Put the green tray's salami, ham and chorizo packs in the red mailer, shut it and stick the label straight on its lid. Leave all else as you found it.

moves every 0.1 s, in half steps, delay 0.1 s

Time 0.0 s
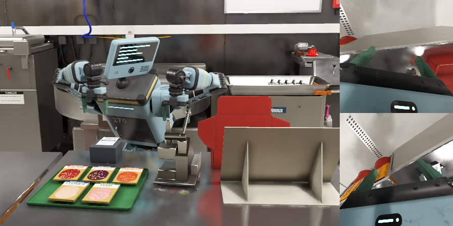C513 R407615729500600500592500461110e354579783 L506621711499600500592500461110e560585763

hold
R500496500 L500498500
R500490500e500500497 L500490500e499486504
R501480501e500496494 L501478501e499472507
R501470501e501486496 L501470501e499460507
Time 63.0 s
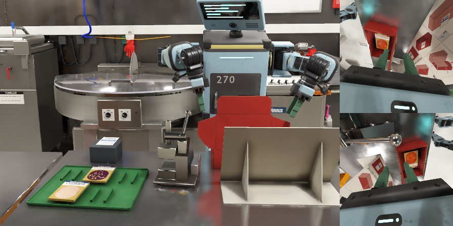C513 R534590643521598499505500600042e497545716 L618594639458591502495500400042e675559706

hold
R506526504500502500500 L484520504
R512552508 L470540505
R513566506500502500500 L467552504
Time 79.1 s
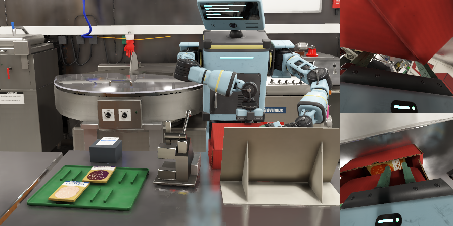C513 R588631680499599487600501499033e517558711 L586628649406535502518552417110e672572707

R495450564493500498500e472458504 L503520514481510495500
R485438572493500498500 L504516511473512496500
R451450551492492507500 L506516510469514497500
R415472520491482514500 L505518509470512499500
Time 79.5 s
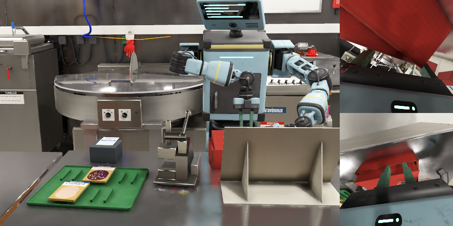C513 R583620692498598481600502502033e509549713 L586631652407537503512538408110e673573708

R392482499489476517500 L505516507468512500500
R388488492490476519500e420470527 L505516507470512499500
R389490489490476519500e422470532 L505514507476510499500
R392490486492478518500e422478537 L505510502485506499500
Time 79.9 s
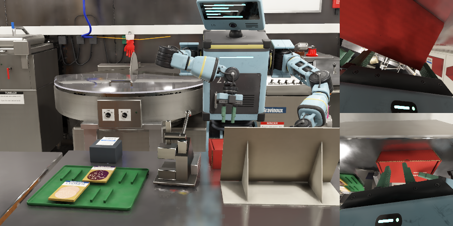C513 R563617691491596473598514516033e496545717 L587633653407537503505520402110e675576709

R392490486491478516500e420482542 L505512502491504499500
R389492485489478517500e420486548 L504508499497502497500
R389490485490476519500e420488554 L506486493505498496500
R392486486490476519500e425490561 L509456486511494496460
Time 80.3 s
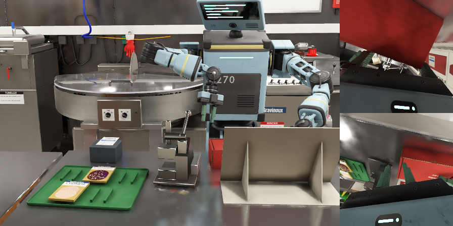C513 R536615688484592463590529533033e474540729 L588632653407537503504518402110e675575709

R394488485489478517500e426496565 L515424488508496499460
R392488486489478517500e430502570 L516416498500500496460
R389496491490478519500e431508576 L508438503492504486460
R393492494489476517507e434510585 L493456503483510479460
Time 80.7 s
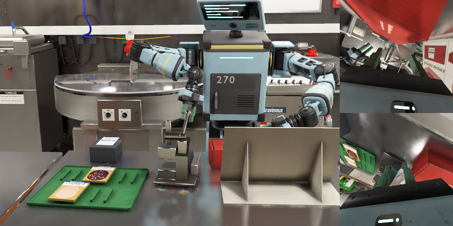C513 R513612685480586453578543545033e459540745 L590617651409542503506519402060e680562708

R391502501489476517500e434532594 L482474509482512475469
R394508509489476517500e435548604 L479478508484512474500
R395510517488476518500e445556613 L479472508481512473500
R398514524488478520500e456556618 L481472507482510475500
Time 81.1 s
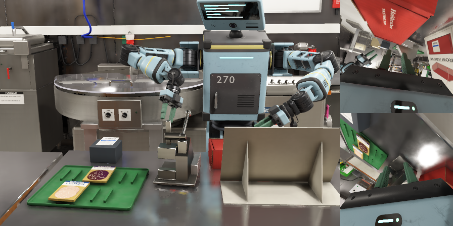C513 R492613686479580444565554553040e448546761 L587612653418556504500507400029e677552707

R399522533490478519500 L489486504490506485500
R403524537489476517500
R405526537489476517500 L502502499
R406526539489478517500 L500498500500500500500
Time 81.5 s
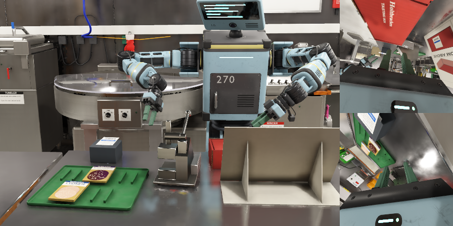C513 R468618694480572434545567559040e440559794 L585609654423564502497500400029e674544707

R404524539488478518500
R404524539488476518500
R406524539489476517500
R406526539489478517500 L502502499
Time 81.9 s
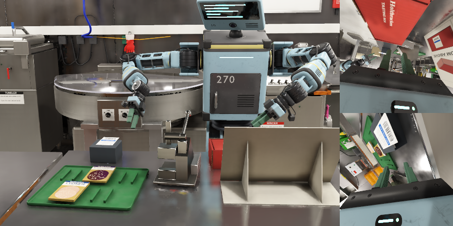C513 R448624702484564425525576559040e443562815 L585609654423564502497500400029e673544707

R406526541489478517500
R414522538491478516500
R445512523494486511500
hold
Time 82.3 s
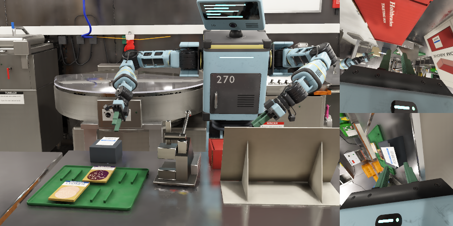C513 R431628710488557419508582557040e444558821 L585609654423564502497500400029e674544707

R499500498
hold
R500504496
R498518477
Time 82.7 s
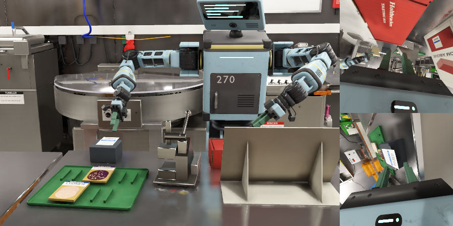C513 R430629710488557419508582556040e444559821 L585609654423564502497500400029e674544707

R496532456
R494530446
R494520451502500499500
R495510459
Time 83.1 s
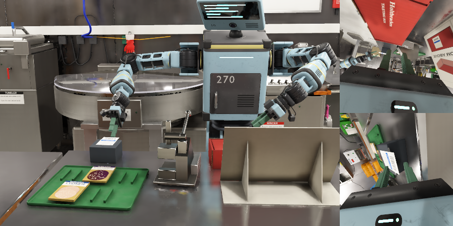C513 R429634701488557419508582556040e442563814 L585609654423564502497500400029e674544707

R497504469
R498500484
hold
hold
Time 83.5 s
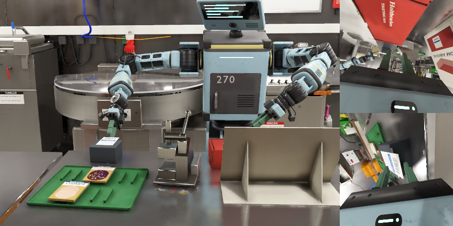C513 R429635695488558419508582557040e441563806 L585609654423564502497500400029e674544707

R500500500
R500500500500500500460
hold
hold
hold
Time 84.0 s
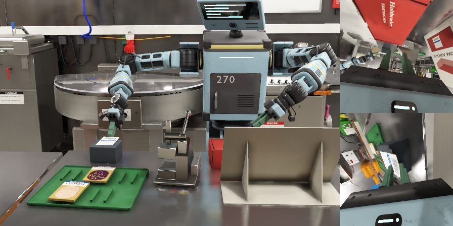C513 R429635696488558419508581557011e441563806 L585609654423564502497500400029e674544707

hold
hold
R498504494
R498482494
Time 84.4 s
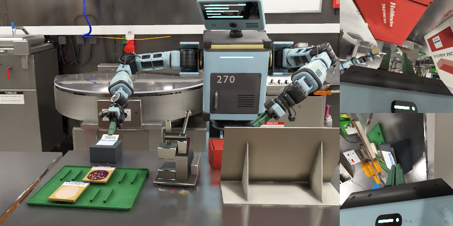C513 R429633696488557418508582556001e441563807 L586609654423564502497500400029e673544707

R499456498e503480514
R499428503e504474526 Le500498500
R503412507e505470530
R527416503
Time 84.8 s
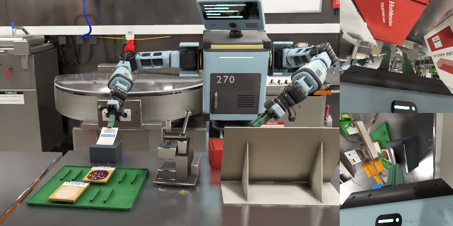C513 R428622696488558419509582557000e441559810 L585609654423564502497500400029e674544707

R556430489498498501500
R583456481
R602484480500496500500
R610496479
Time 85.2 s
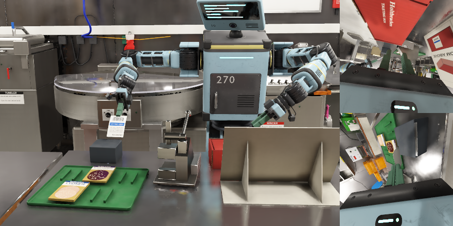C513 R445610693490557419507582557000e442558812 L585609654423564502497500400029e674544707

R612498478500496500500
R611500476
R611500476500496500500
R612498478
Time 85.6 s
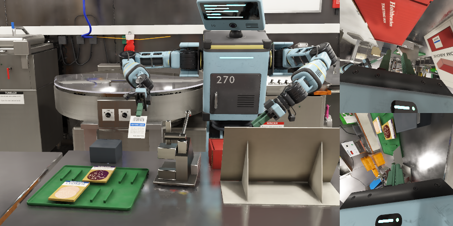C513 R469609689491557418506582557000e440559801 L585609654423564502497500400029e674544707

R612498478500496500500
R614500478e504498400
R611500476502496499500e512494392 L500500500
R610498475e522494384
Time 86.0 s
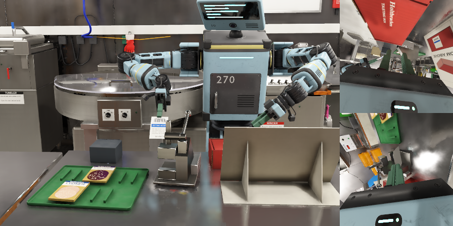C513 R493609684493557418504582557000e441558779 L585609654423564502497500400029e674544707

R609502477502496499500e533500384
R610502475e544502382
R610502475500496500500e557504381
R610500473e566504387
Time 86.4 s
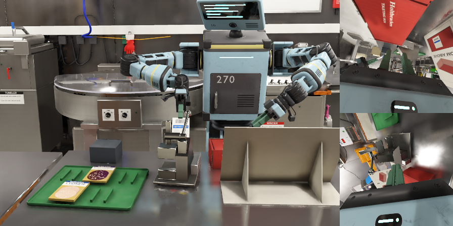C513 R517609678496557418503582557000e451558754 L585609654423564502497500400029e673543707

R610502475500496500500e575508394
R610500475e582506402
R608502475500498500500e588508410
R610502473500496500500e592508422
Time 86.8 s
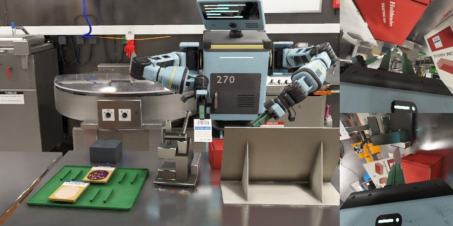C513 R541610673497557418502582557000e468560732 L585609654423564502497500400029e674544707

R610500473e594508432
R608500475500496500500e597508441
R607504476e596510450
R571500483e565506468
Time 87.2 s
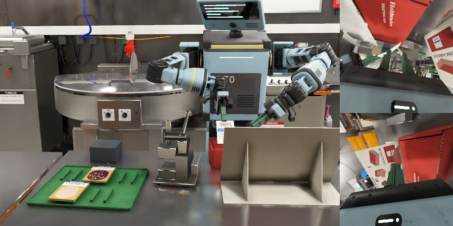C513 R564610667499557418500582557000e489562719 L585609654423564502497500400029e673544707

R529500493500498500500
hold
hold
R498500501
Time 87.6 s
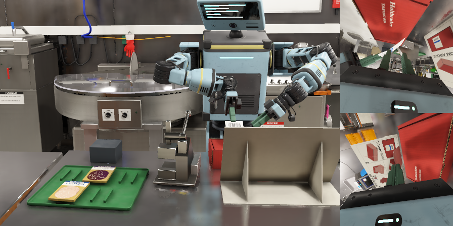C513 R568610666499557418500582557000e493562717 L585609654423564502497500400029e674544707

hold
hold
hold
R500502500
hold
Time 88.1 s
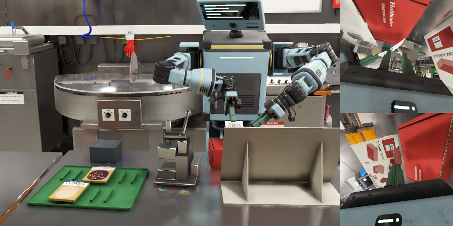C513 R568610666500557418500582557000e492562717 L585609654423564502497500400029e674544707

hold
hold
R503524503
R508546505500502500500 L496504500
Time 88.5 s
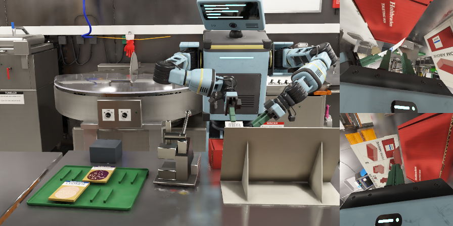C513 R568610666500557418500582557000e493563717 L585609654423564502497500400029e674544707

R506552517 L474524504
R504544528 L452544508500498500500
R501540532 L440554510
R499536526e503518503 L437554509500498500500
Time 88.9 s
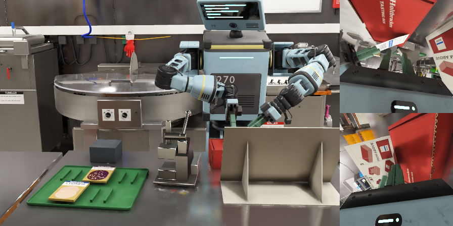C513 R569621670499557418500582557000e495571717 L579615655423564502498500400029e667549704

R500532522 L441556508
R500530517 L445556508500498500500
R500520511 L464544506
L484528502
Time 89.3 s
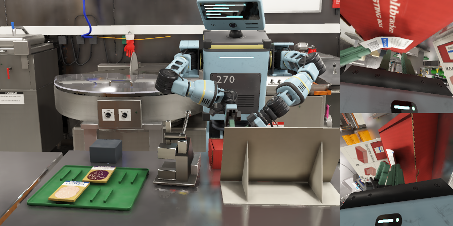C513 R569627674499557418500582557000e495573718 L567626657423564502498501400029e659555703

L494524500
L496524501
R500500500 L499518503499498498500
hold
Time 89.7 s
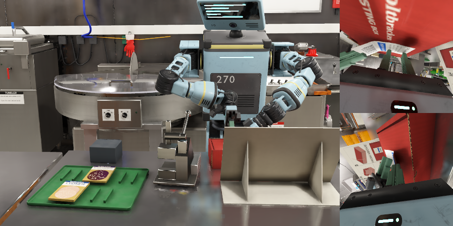C513 R569628675499557418501582557000e495574718 L565630657423563501499500400029e657559703

hold
hold
R500498500500500500515
hold
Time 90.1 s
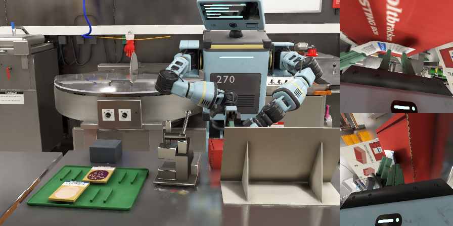C513 R569628675499557418501582557000e495574718 L564630657423563500500500400029e657559703

L501516504501502497500
R501496502
R501494513
R500490532 L503516501
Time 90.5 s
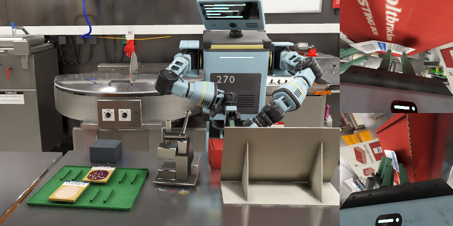C513 R569628675499557418501582557015e495574718 L564630657422563500499499400029e657559703

R499482554
R501468568e503494497
R495454577500500500540e504486494 L503516503
R486444580500500500540e499484496
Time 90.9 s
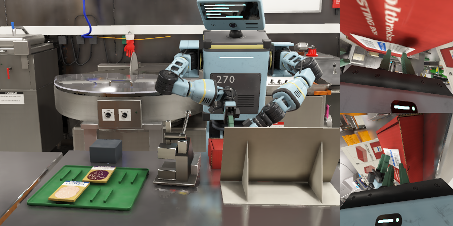C513 R569623688499557418501582557015e495573718 L564630657422563500499499400029e657559703

R464450561509500501540e469478508 L500504504503500497538
R435470525524500501534e425466527 L494484511
R410490494535502502500e388456550 L482474520501500497500
R397498478539502500500 L474478532
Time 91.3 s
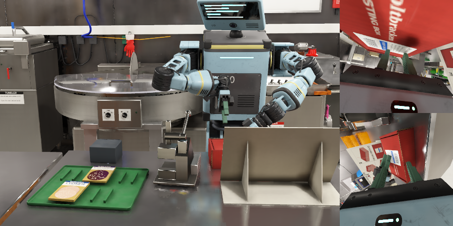C513 R562615698499564423500577564061e488569720 L564629658423564501499500400043e657558702

R393498473538500498500 L474496538
R395502472538500498500 L483514528
R397500471539500500500 L491522514
R394500470539500500500 L496526506
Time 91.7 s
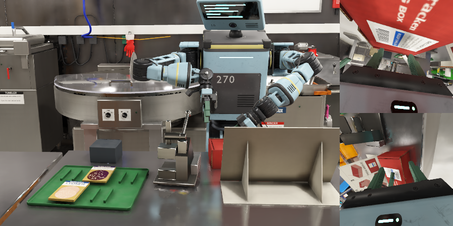C513 R536614692499585447501553585066e460559741 L559628665423564500500500400067e656555703

R419500478530500499500 L500520500
R460500490
L511500502
L529484502
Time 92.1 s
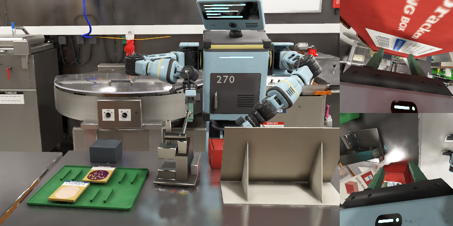C513 R523614689500593462501538593066e455557747 L559631665423564500499499400067e656556703

L544478498
L558490499
L550512502
L529524502
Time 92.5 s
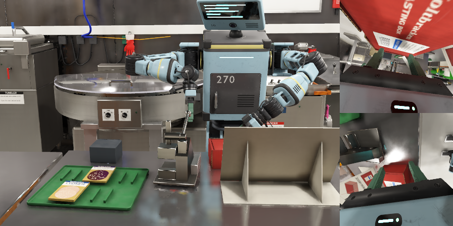C513 R523614689500593462501538593066e455557747 L567628665423564500500500400067e663553703

L507522502
L500512500
hold
R500502500
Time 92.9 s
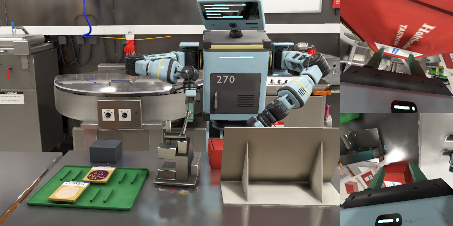C513 R523614689500593462501538593066e455557747 L571630665423564500499499400067e666555704

hold
L503496501
L503472503
L514444508
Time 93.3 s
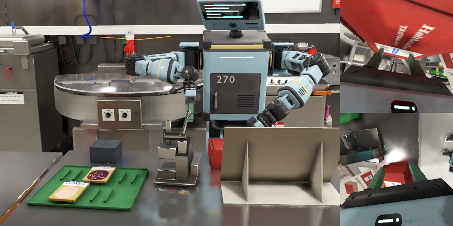C513 R523614689500593462501538593066e455557746 L571630665423564500499500400067e667553704

L533428513
L547428521
L552426523
L549426522
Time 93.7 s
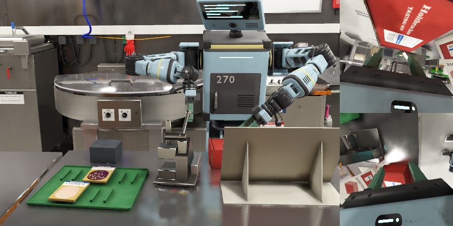C513 R523614689500593462501538593066e455557747 L579615668423564500500500400067e676540709

L551426521
L539444517
L519474510
hold
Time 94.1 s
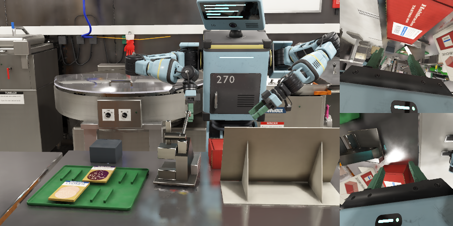C513 R523614689500593462501538592066e455557747 L588601672424564500500500400067e684531714

hold
L499500498
hold
hold
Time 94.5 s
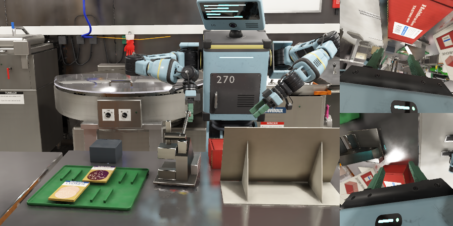C513 R523614689500593462501538593066e455557747 L588602672424565500500500400067e684531714

L500498500
hold
hold
hold
